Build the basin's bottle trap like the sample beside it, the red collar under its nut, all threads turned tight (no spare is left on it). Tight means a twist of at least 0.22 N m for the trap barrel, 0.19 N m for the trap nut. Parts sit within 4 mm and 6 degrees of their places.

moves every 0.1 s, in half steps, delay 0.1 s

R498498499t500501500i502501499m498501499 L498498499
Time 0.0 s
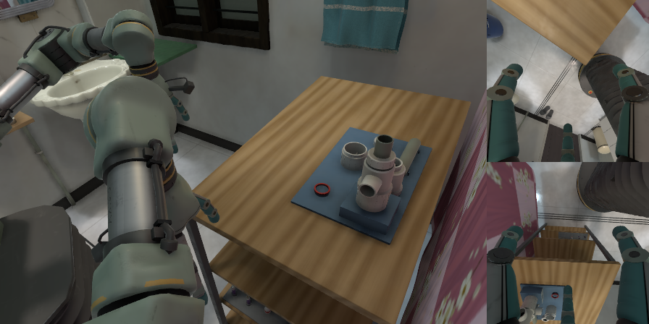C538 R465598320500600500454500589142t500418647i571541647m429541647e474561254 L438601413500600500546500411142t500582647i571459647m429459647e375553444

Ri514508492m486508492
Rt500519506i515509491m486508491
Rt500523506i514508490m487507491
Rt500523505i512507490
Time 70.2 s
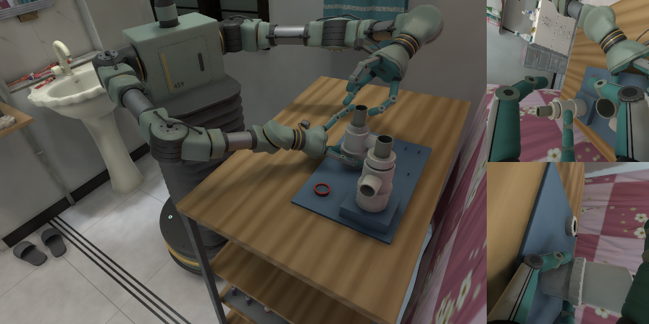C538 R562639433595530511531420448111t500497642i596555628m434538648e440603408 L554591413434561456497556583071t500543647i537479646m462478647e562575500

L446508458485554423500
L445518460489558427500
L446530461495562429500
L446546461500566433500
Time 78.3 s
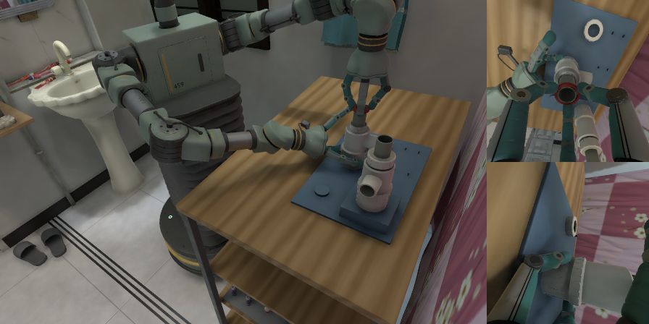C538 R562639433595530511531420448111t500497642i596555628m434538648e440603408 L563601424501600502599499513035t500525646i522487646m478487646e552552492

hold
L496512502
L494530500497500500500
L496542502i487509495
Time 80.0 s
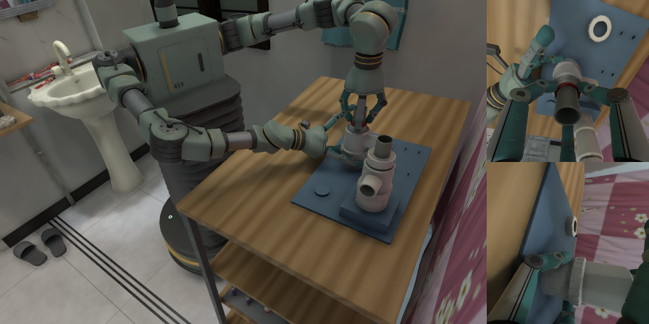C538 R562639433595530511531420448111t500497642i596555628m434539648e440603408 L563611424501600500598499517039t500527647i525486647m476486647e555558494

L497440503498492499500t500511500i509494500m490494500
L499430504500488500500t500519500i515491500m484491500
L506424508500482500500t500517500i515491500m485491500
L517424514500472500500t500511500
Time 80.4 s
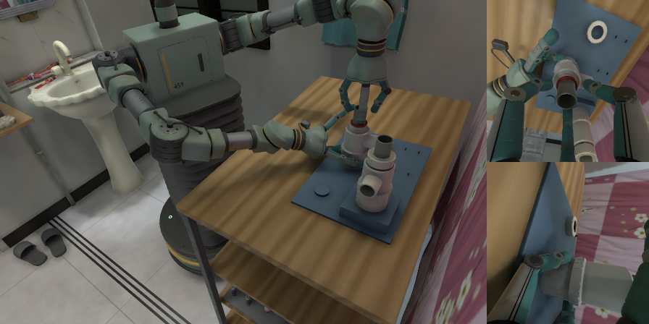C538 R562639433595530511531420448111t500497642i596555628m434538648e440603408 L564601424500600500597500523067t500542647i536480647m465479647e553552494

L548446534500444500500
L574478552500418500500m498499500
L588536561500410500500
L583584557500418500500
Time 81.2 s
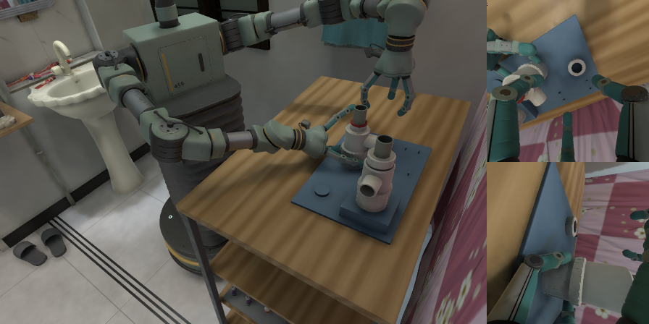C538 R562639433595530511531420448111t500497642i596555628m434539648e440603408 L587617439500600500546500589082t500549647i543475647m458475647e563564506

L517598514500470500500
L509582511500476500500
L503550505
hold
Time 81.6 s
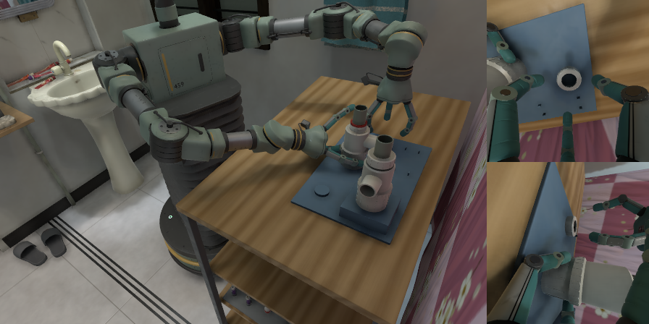C538 R562639433595530511531420448111t500497642i596555628m434538648e440603408 L590633441500600500531500595082t500549647i543475647m458475647e565574508

L496502502
hold
L496496502
hold
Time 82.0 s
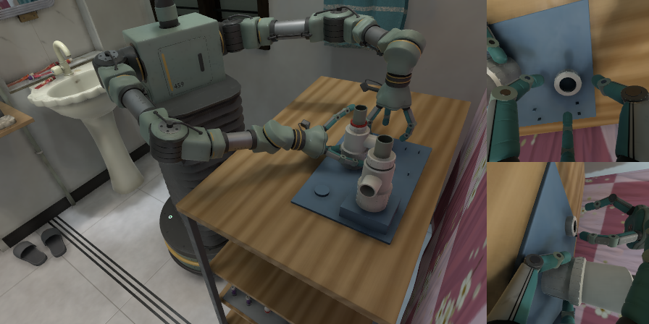C538 R562639433595530511531420448111t500497642i596555628m434538648e440603408 L590634441500600500531500595082t500549647i543475647m458475647e565575508

hold
L496494499
hold
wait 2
L497510503t500496500i496502500m503502500
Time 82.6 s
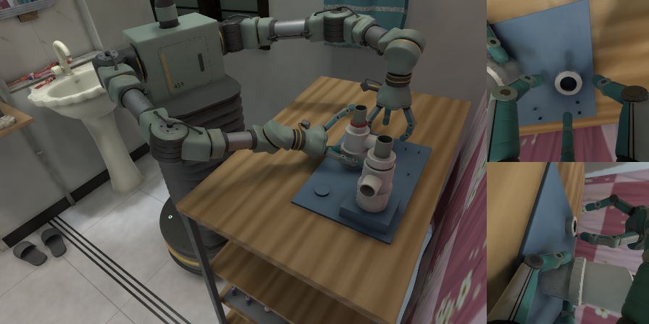C538 R562639433595530511531420448111t500497642i596555628m434538648e440603408 L590633441500600500531500595082t500549647i543475647m458475647e565574508

L497526503500498500500t500495500m504503500
L496536505t500495500i496502500m504503500
L496536502t500495500i496502500m504503500
L496532502t500495500i495503500m504503500
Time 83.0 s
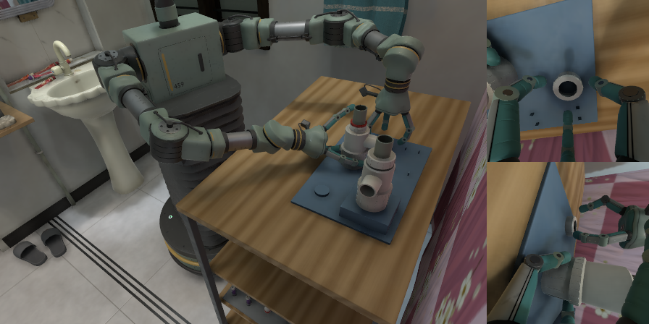C538 R562639433595530511531420448111t500497642i596555628m434538648e440603408 L590639441500600500530500595072t500544647i539478647m462478647e565578508

L496526502t500495500m505503500
L496514502t500495500i495503500m505502500
Lt500494500i495503500m505502500
Lt500494500i495503500m505503500
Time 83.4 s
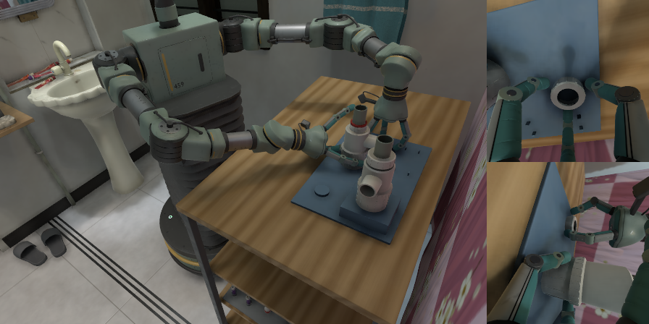C538 R562639433595530511531420448111t500497642i596555628m434538648e440603408 L590643441500600500530500595059t500537647i533481647m467481647e565580508

Lt500494500i495503500m505503500
Lt500494500i495503500m505503500
Lt500499500i498501500m501500500
Lt500490497i487507496m512507496
Lt500481493i476514489m524514489
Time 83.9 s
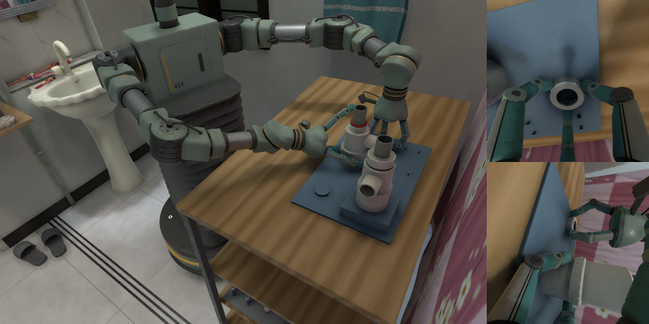C538 R562639433595530511531420448111t500497642i596555628m434538648e440603408 L590643441500600500530500595050t500532647i529483647m471483647e565580508

L496490502t500474488i468519482m532519482
L496480502m531518483
L496458502
L497436500m530518484
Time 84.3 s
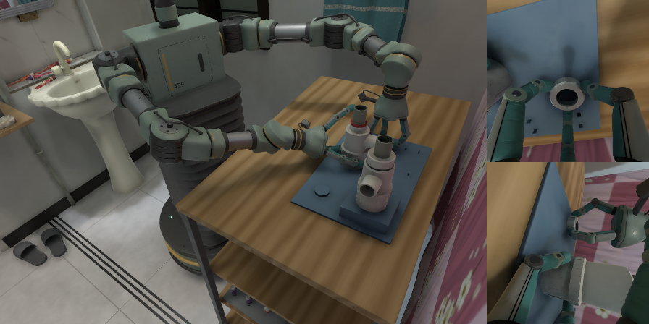C538 R562639433595530511531420448111t500497642i596555628m434538648e440603408 L590639441500600500530500595048t500530646i528483647m472483646e565578508

L493406499t500476490
L488382495
L480366493501500498500
L472362486
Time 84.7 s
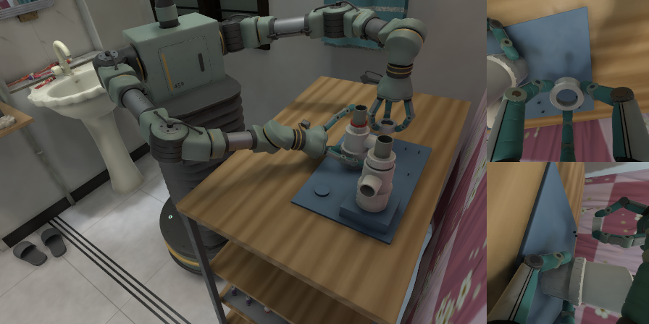C538 R562639433595530511531420448111t500497642i596555628m434538648e440603408 L588618440500600500530500595048t500530646i528483647m472483646e564567507

L459364480
L447372472500498500500
L431390464498490496500
L417412455495476488500
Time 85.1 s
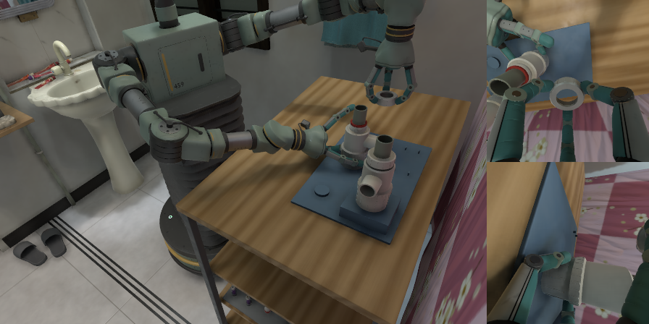C538 R562639433595530511531420448111t500497642i596555628m434538648e440603408 L580598435501600500528500596048t500530646i528483647m472483646e558553502

L406448450489458480500
L404478451485444474500
L422504461483444477500
L446516474483452480500
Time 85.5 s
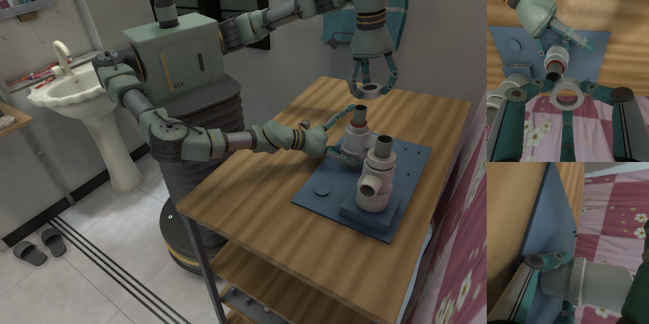C538 R562639433595530511531420448111t500497642i596555628m434538648e440603408 L565592426516598495498506600048t500530646i528483647m472483646e555550498

L472514486489470488500
hold
hold
L496498502499500502500
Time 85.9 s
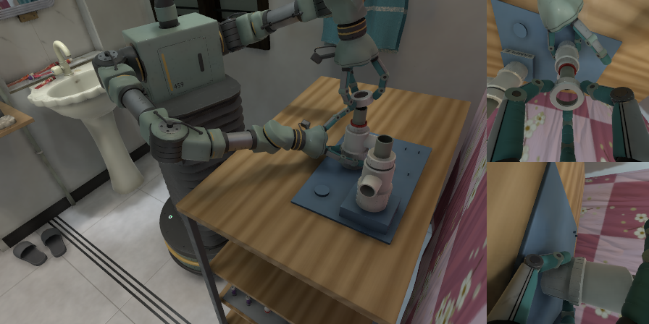C538 R562639433595530511531420448111t500497642i596555628m434538648e440603408 L562594424523597493486511598048t500530646i528483647m472483646e555552497

hold
hold
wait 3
L497498503
hold
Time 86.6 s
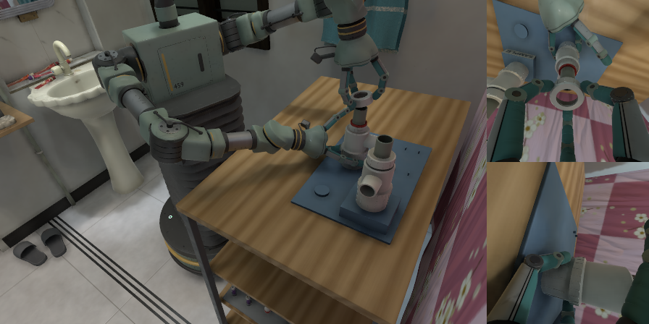C538 R562639433595530511531420448111t500497642i596555628m434538648e440603408 L562594424522597492486511598048t500530646i528483647m472483646e555552498

hold
L497498500i470520483
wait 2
L496512502
L496526502
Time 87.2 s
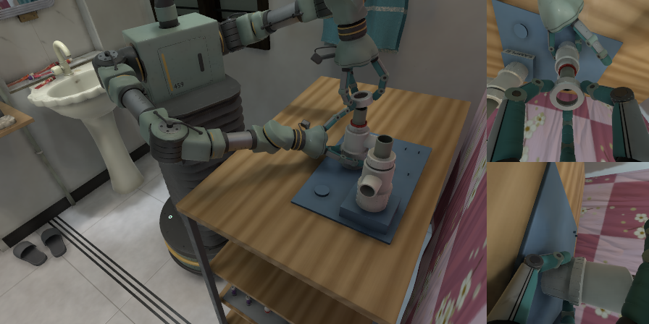C538 R562639433595530511531420448111t500497642i596555628m434538648e440603408 L562595424522597492486511598048t500530646i528483647m472483646e556553498

L496532502
L499526502
L499516502
L500510500
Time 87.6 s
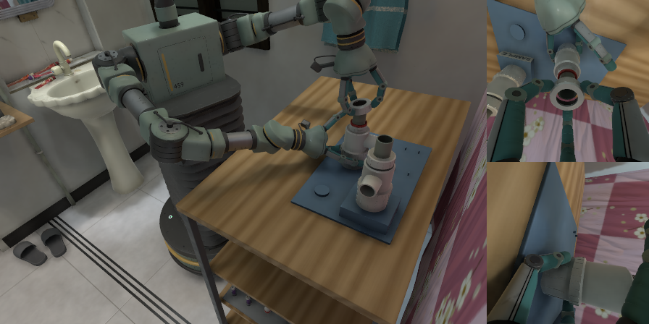C538 R562639433595530511531420448111t500497642i596555628m434538648e440603408 L562601425522597492485511598048t500530646i528483647m472483646e557557498

L501504498
L504500498
L505498497
L505498497502502504500
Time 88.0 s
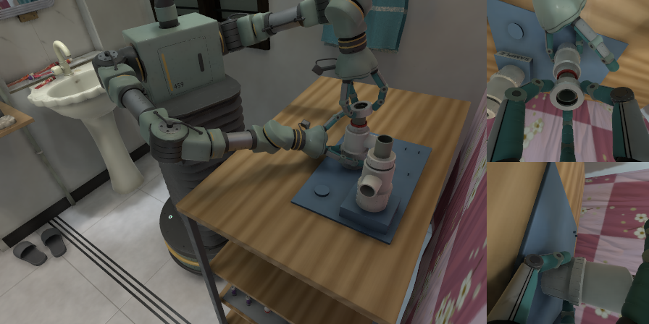C538 R562639433595530511531420448111t500497642i596555628m434538648e440603408 L563602424522597492486511598048t500530646i528483647m472483646e557557498

L503500500505500510500
L500502500507500517500
L499502502507500519500
L497502500507500522500
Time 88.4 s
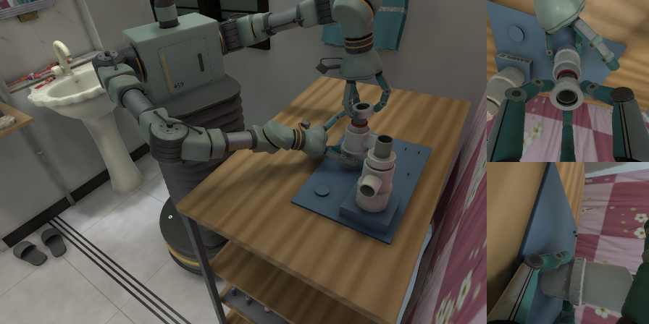C538 R562639433595530511531420448111t500497642i596555628m434538648e440603408 L564602424513599496485506599048t500530646i528483647m472483646e556558496

L495502503510500522500
L492502503509500521500
L492500503
hold
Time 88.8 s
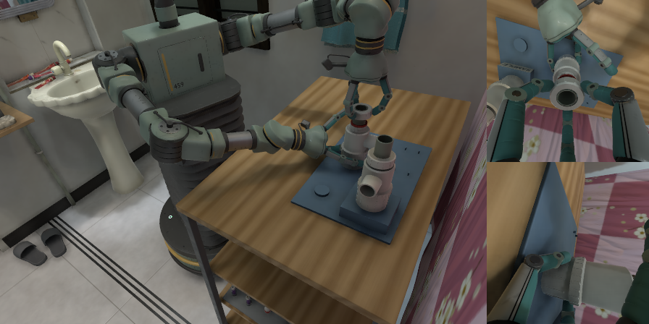C538 R562639433595530511531420448111t500497642i596555628m434538648e440603408 L563603424500600500485500599048t500530646i528483647m472483646e555558493

hold
L496496502500500500500
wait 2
L497510500
L498522499502500501500
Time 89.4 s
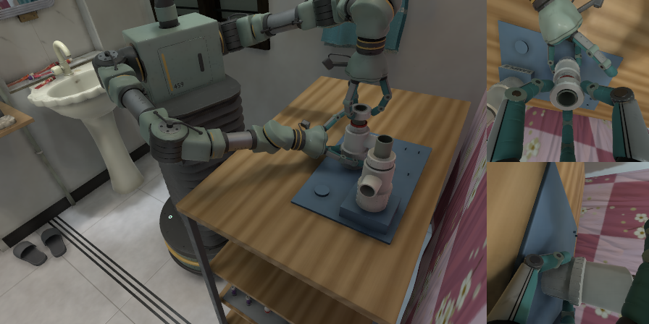C538 R562639433595530511531420448111t500497642i596555628m434538648e440603408 L563605424500600501485499599048t500530646i528483647m472483646e555558493

L500530500
L500528500
L499524502
L496518502
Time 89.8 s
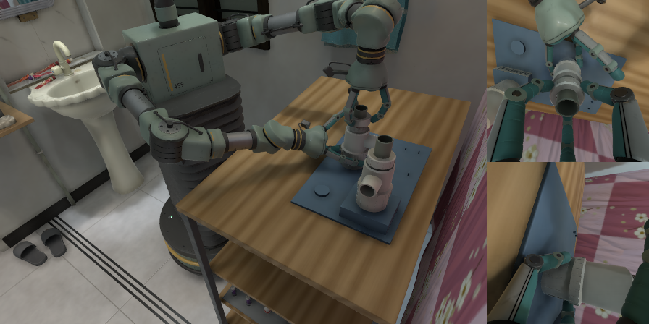C538 R562639433595530511531420448111t500497642i596555628m434538648e440603408 L563610424499600501485499599048t500530646i528483647m472483646e556562493

L496510502
L497502500500504500500
L499498502500530500500
L499500502499564502500
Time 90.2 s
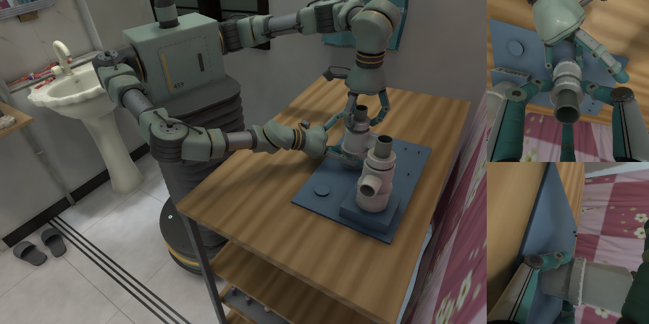C538 R562639433595530511531420448111t500497642i596555628m433538648e440603408 L563611424499600501490499600048t500531646i528483646m472484646e556563493

L499500502499596502500
L499500502499616502500
L497500500500626500500
L497498500500628500500
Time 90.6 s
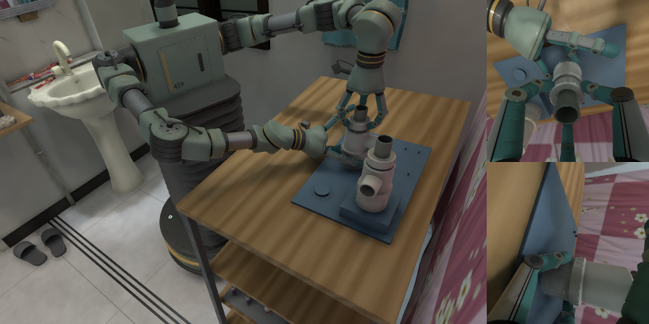C538 R562639433595530511531420448111t500497642i596555628m434538648e440603408 L563611424499600501555500584048t500531646i528483646m472484646e556560493

L497498500500628500500
L497500500502628501500
L497500500500630500500
L497498500499630502500
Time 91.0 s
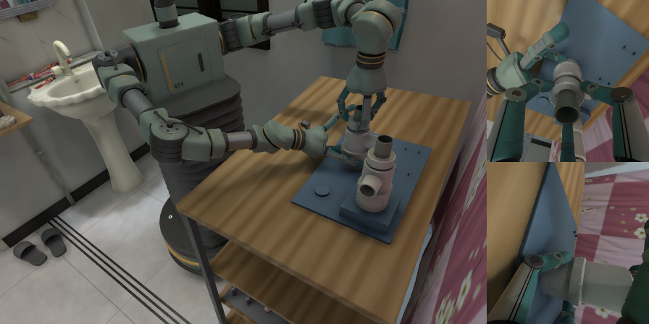C538 R562639433595530511531420448111t500497642i596555628m434538648e440603408 L563611424500600502600500507048t500530646i528483647m472484646e554558493

L497498500499628502500
L497498500500628500500
L496500502500628500500
L496500502500630500500
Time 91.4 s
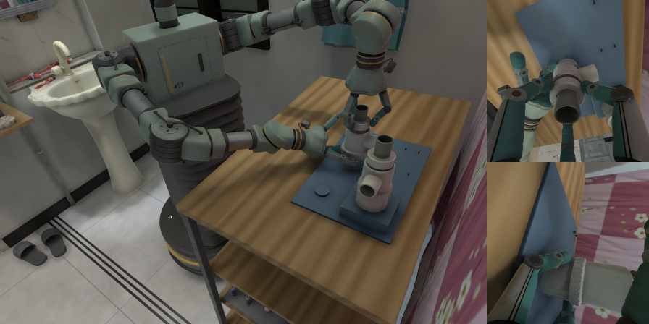C538 R562639433595530511531420448111t500497642i596555628m434538648e440603408 L563611424500600502580501440048t500530646i528483647m472484646e554556493

L496498502499628502500
L497498500499628502500
L497498500500628500500
L496500502500630500500
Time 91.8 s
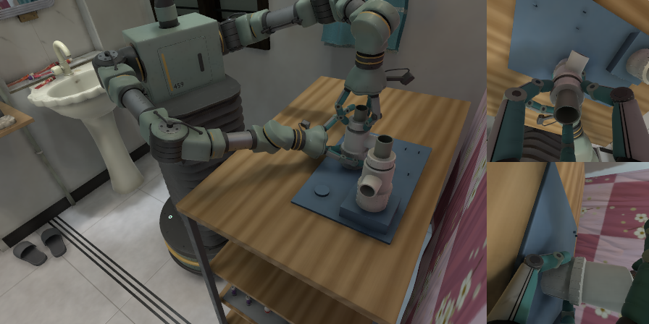C538 R562639433595530511531420448111t500497642i596555628m434538648e440603408 L563611423500600501510501401048t500530646i528483647m472484646e554554493

L496500502500630500500
L496500502500628503500
L497498503500628503500
L497498503499628502500
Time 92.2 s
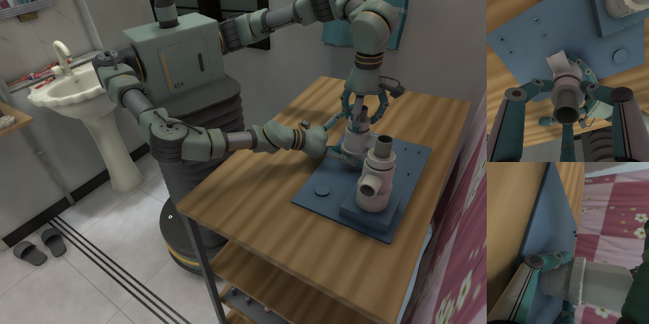C538 R562639433595530511531420448111t500497642i596555628m434538648e440603408 L563611424500600501434500425048t500531646i528483646m472484646e553553493

L497500503499628502500
L497500503500628500500
L496500502500630500500
L496500502499628502500i470520483m530516485
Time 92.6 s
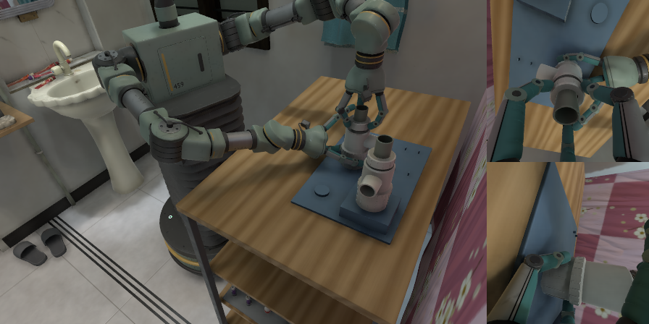C538 R562639433595530511531420448111t500497642i596555628m434538648e440603408 L563611424500600500400500497048t500531646i528483646m472484646e553552494

L499498502499616502500
L499498502500596500500
L499498502500560500500
L496498502500528500500
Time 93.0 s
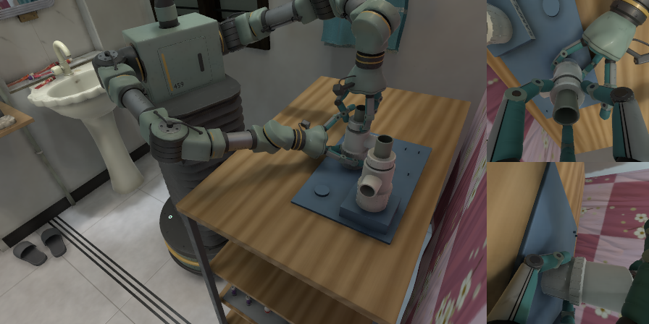C538 R562639433595530511531420448111t500497642i596555628m434538648e440603408 L563611424499600500417499556048t500531646i528483646m472483646e553551494

hold
hold
hold
L497498500500496500500t500488496i484511493m516509494
L497498500500494500500t500501500i499500500m501500500
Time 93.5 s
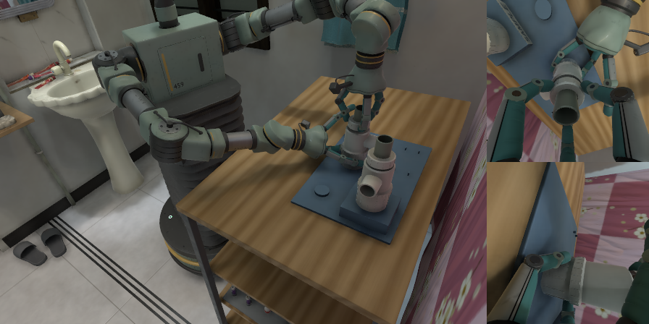C538 R562639433595530511531420448111t500497642i596555628m434538648e440603408 L563611424499600500419499558048t500531646i528483646m472483646e553551494

L497500500500492500500t500501500i501499500m499499500
L496500502501488498500t500502500i502498500m498499500
L496498502501464498500t500502500i502498500m497498500
L497498500501434498500t500506500i504497500m494497500
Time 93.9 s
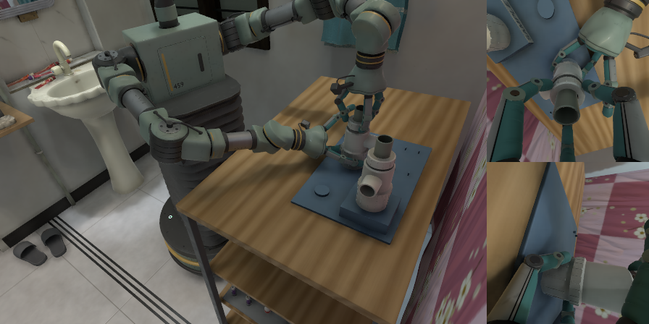C538 R562639433595530511531420448111t500497642i596555628m434538648e440603408 L563612424499600501415499553053t500534646i531482647m471482646e553551494

L497496500498404499500t500506500m495498500
L497496500500386497500t500504500m497499500
L496496502501376498500i501500500
L496496502501374498500
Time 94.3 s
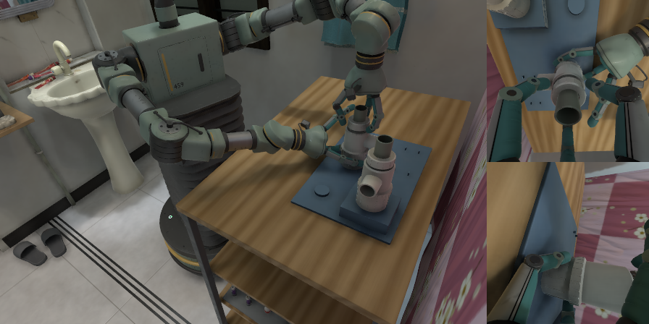C538 R562639433595530511531420448111t500497642i596555628m434538648e440603408 L563611424500600501401500484063t500540647i534480647m466480646e553552494

L497496500501374498500
L497496500500374497500
L497498500500372497500
L497498503500372497500e504518493
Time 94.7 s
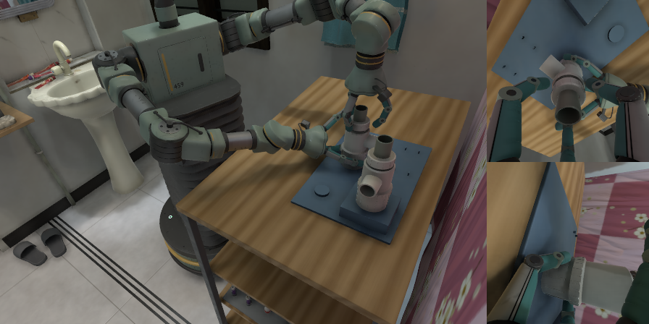C538 R562639433595530511531420448111t500497642i596555628m434538648e440603408 L563611423500600501435501424063t500540647i535480647m466480646e553553493

L497496503501372498500
L497496503500372500500
L497496500500372497500
L496496502500372497500
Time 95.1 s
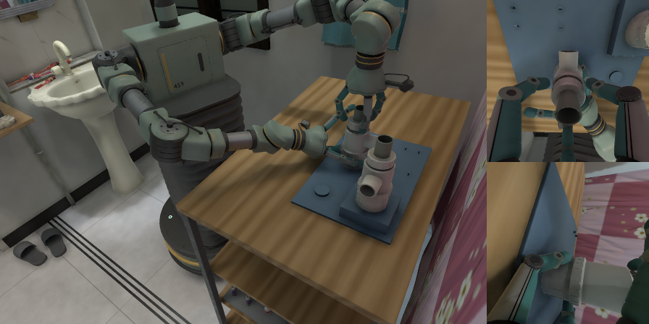C538 R562639433595530511531420448111t500497642i596555628m434538648e440603408 L563611424500600501511501401063t500540647i535480647m466480646e554555493

L496496502500374497500
L497496503501374498500
L497498503501372498500
L496496502501372498500
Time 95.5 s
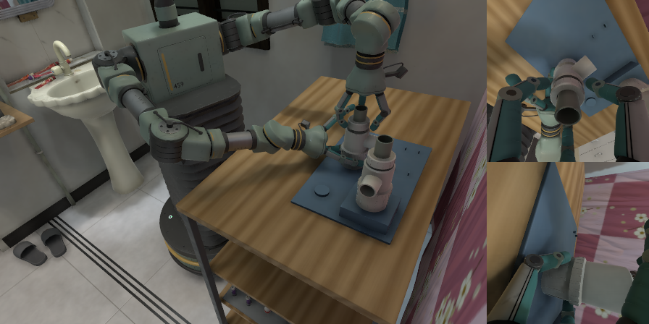C538 R562639433595530511531420448111t500497642i596555628m434538648e440603408 L563611424500600502580501440063t500540647i535480647m466480646e554556493

L496498502500372497500
L497496500500372497500
L496496502498372499500
L496496502498374499500
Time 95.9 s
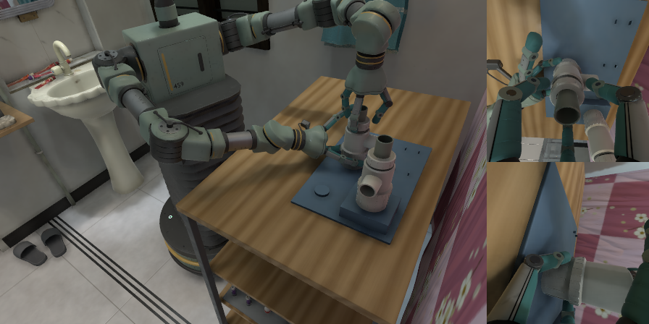C538 R562639433595530511531420448111t500497642i596555628m434538648e440603408 L563611424500600501596500527063t500540647i535480647m466480646e555558493

L496498502501374498500
L496496502501374498500
L497496500501386498500
L496496502500404497500
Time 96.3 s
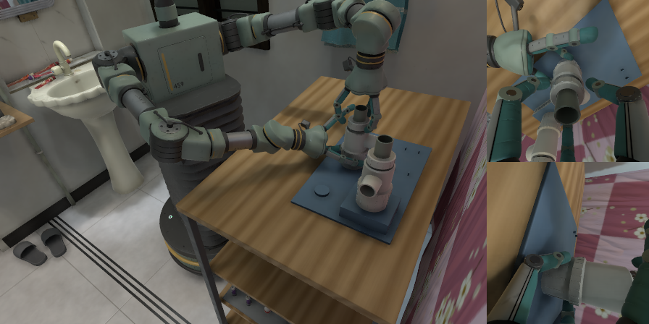C538 R562639433595530511531420448111t500497642i596555628m434538648e440603408 L563611424499600501556499583063t500540647i535480647m466480646e555560493

L497498503498440499500
L496496502500472500500
hold
hold
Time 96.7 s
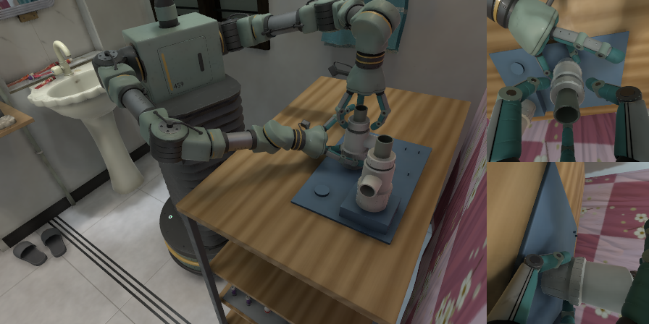C538 R562639433595530511531420448111t500497642i596555628m434538648e440603408 L563611424499600501524499597063t500540647i535480647m466480646e556561493

hold
L496498502498504499500t500496500i496502500m503502500
L497498503498506499500t500495500i495503500m504503500
L497498503500508500500t500495500
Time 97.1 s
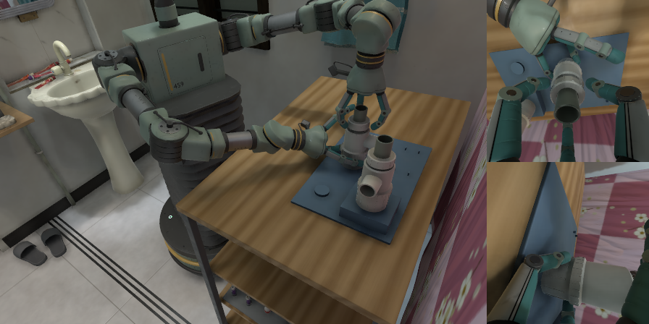C538 R562639433595530511531420448111t500497642i596555628m434538648e440603408 L563611424500600501526499597058t500537647i532482647m468481646e556561493

L497496500500508500500t500495500i495503500m504502500
L497496500500508500500t500495500i495503500m504502500
L497496500500512500500t500500501i499500500m504502500
L496498502500536500500t500495499i493504498m505503499
